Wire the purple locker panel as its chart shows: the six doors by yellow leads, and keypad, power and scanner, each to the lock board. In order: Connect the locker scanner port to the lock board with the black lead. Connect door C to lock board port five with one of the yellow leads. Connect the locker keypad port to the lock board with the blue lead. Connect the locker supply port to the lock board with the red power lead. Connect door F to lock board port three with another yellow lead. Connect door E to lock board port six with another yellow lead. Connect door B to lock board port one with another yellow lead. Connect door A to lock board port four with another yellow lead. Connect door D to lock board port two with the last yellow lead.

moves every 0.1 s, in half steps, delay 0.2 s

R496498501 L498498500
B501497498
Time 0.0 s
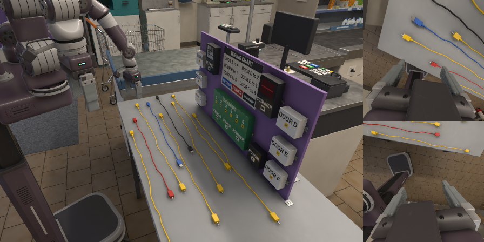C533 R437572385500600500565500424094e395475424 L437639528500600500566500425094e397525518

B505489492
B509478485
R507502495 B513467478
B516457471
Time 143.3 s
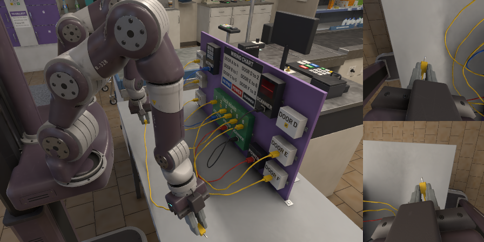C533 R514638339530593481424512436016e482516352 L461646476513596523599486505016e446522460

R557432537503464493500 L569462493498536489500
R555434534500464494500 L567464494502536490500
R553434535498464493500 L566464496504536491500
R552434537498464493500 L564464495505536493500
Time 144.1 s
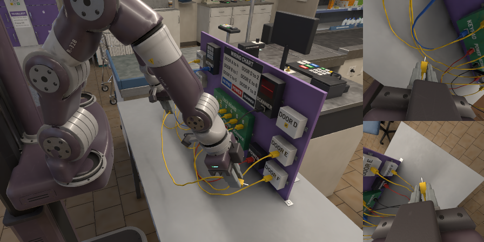C533 R538611354543590502468518407016e467507356 L491631473534594511586474455016e441515458

R547438533492466493500e500504506 L562464494512534496500e514492497
R545438533491466495500e503500503 L560464493514534497500e514496492
R547438533490466494500e517500506 L560466495516534498500e507498494
R550440532490466494500e511498504 L561468498518532498500e516504491
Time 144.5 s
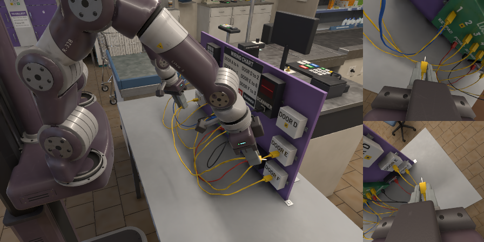C533 R549599361545589509493514401016e465508358 L505624473538592509570477432016e445513458

R551450535490466494500e529506509 L561472498520532499500e508504495
R549472538489466500500e519506505 L561490504521530502500e530520494
R544502541488468504500 L558510512519528505500
R538522536492478505500 L550528515515522506500
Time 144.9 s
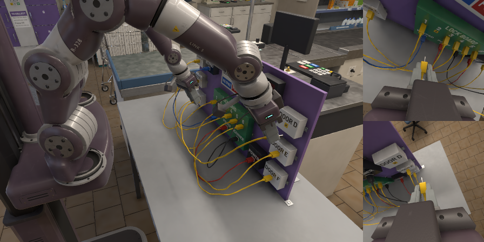C533 R560587368545588514519505402016e469508359 L518618472541590511551487415016e448514456

R529532530496488505500 L537536514511512504500
R514522518499494502500 L520524510506506502500
hold
hold
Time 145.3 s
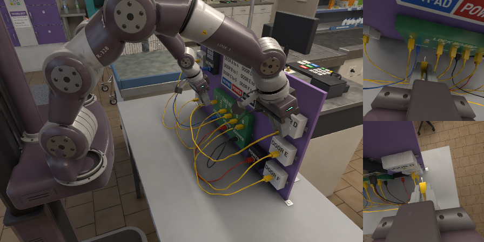C533 R569590375539591515535500406016e480514362 L529622474539591515537499407016e457521457

hold
hold
hold
hold
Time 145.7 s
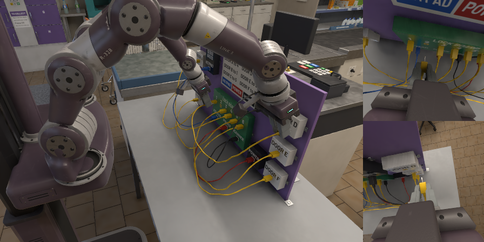C533 R569591376539591516536500407016e481515362 L530623475540591515536500407016e458522457

L497500501
hold
hold
L498498499
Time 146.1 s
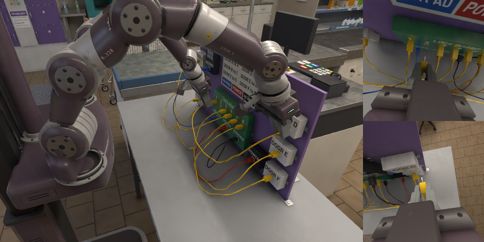C533 R569591376539591516536500407016e481515362 L530624475539591515536500407016e458523457

hold
hold
R497504514 L501504503
R494514538 L509514505
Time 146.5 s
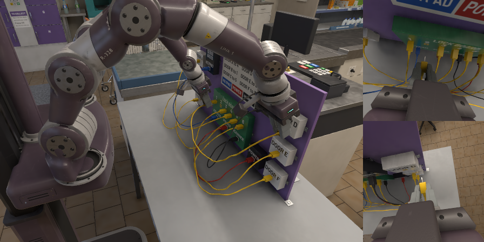C533 R569591376539591516536500407016e481515362 L530624475539591515536500407016e458523457

R494520554 L516520508
R500520556 L522520511501498498500
R505514543500502500500 L524512511
R509506527 L522506509
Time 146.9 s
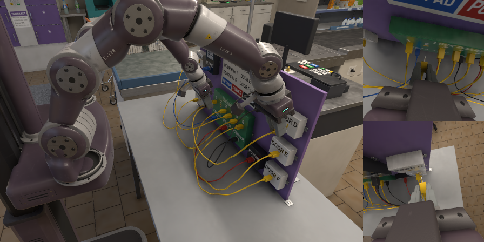C533 R569594383539591515536500407016e482516365 L532626476539591515536500407016e461525458

R508500514 L515500506
hold
R497498501
hold
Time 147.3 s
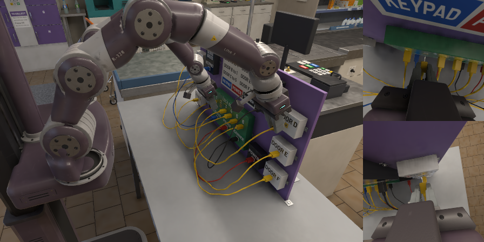C533 R571597389539591515535500406016e484518368 L537629478540590516537500407016e464529459

hold
hold
hold
R496498499
hold
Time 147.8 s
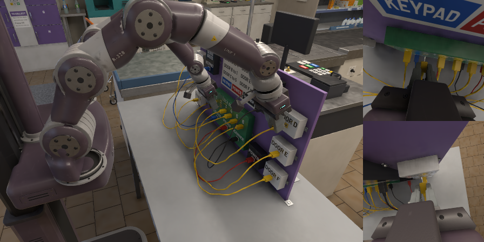C533 R571597389539591515535500406016e484518368 L537628478540590516537500407016e464529459

R496496499
hold
hold
R499498502 L499498502
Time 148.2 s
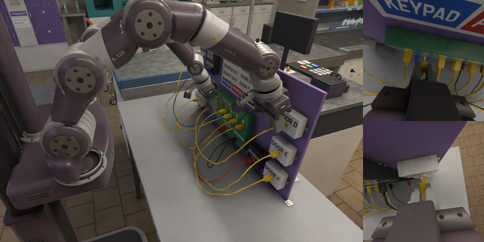C533 R571596389539591515535500406016e484518368 L537628478540590516537500407016e464529459

R503498503 L501498503
R505498504 L503498503
R505498504 L505498504
R507498503 L507498503
R509498504 L509498504
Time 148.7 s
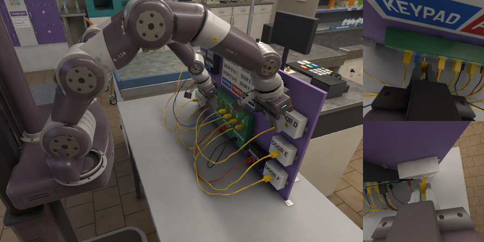C533 R572596390539591515535500406016e485519369 L538629478540590516537500407016e464530459

R513498505 L513498505
R521498508 L520498510
R526498510 L527498513
R530498512 L527498513
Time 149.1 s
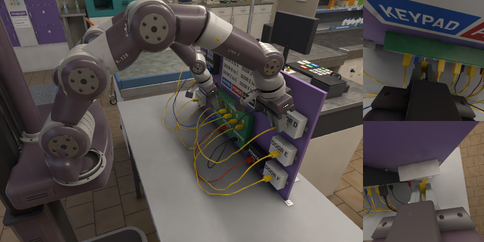C533 R573596390538591515536500407016e487520369 L539628479539591516537500407016e465531459

R535498514500500496500 L535498516
R541498516 L540500518
R541500516 L539500515
R534498513 L534500513
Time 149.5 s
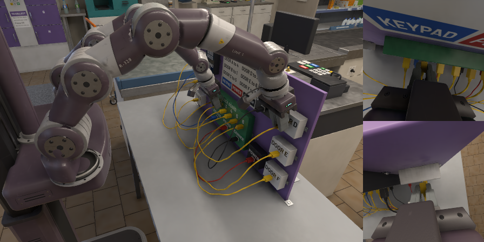C533 R574596391536592514536500407016e491523370 L541628479537591515537500407016e467535460

R524498509 L524500511
R513498505 L512500507
R504498501 L503500503
R496498499 L496498500
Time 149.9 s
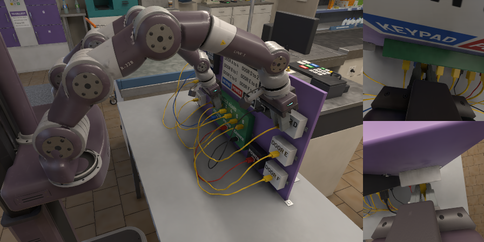C533 R575596391537592514536500407016e492524371 L541628480537591515537500407016e468535460

R494498498 L494498500
hold
hold
R498498499501500498511 L497498501500500500511
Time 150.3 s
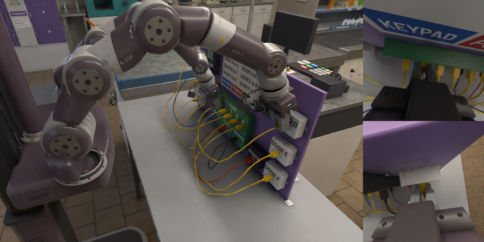C533 R575597391539591515536500407016e488521370 L541629480540590516537500407016e466532460

R496494499 L496496500
R487480495 L486480497
R475462492 L475462492
R463444484 L463444490
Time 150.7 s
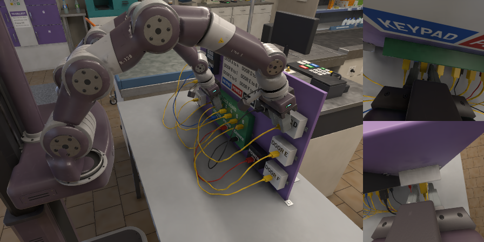C533 R575596391540591515536500407027e488521369 L541628480539591516537500407027e466532460

R457432477500500500508 L455432489500500500508
R455426472 L448426491
R457424468499500502510 L446424496500500500510
R462428464 L447430505
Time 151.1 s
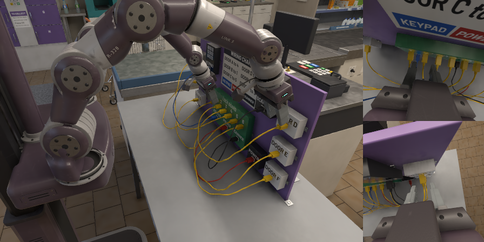C533 R569586388540590515536500407035e480514367 L535618478540590516537500407035e458522458

R472438461 L453440510499500502500
R479450466 L461452511
R482462474 L469462509
R489478485 L481478505
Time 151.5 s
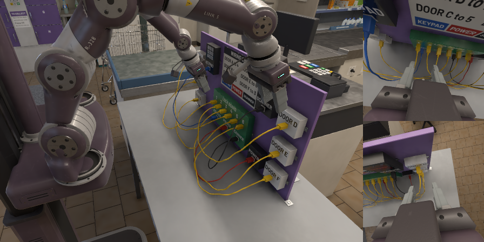C533 R561572380540591515536500407045e471507363 L524604478540590516537500407045e445511457

hold
L497498501
hold
hold
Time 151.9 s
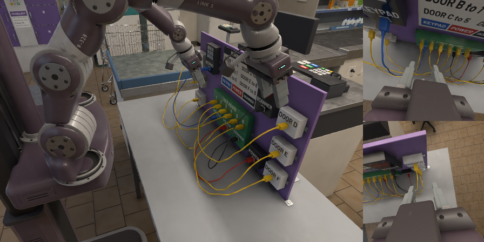C533 R559566377539591515536500407045e468506362 L520598479540590516537500407045e441508456

hold
hold
hold
hold
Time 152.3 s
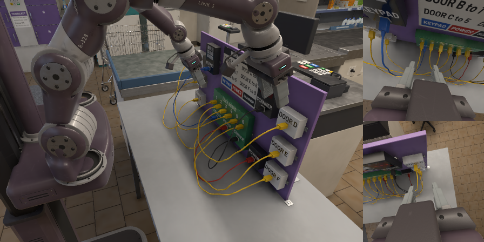C533 R559567377539591515536500407045e468506362 L520598479540590516537500407045e440508456

hold
hold
hold
hold
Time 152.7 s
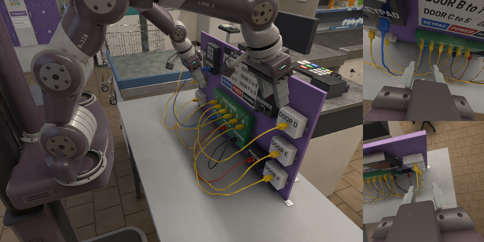C533 R559567377539591515536500407045e468506362 L520599479540590516537500407045e441508456

hold
hold
hold
hold
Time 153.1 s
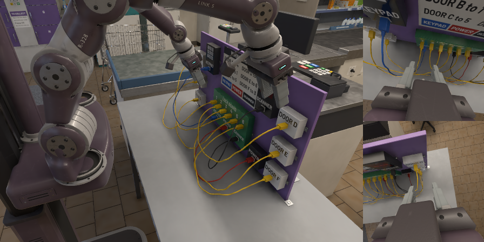C533 R559567377539591515536500407045e468506362 L520599479540590516537500407045e441508456

done
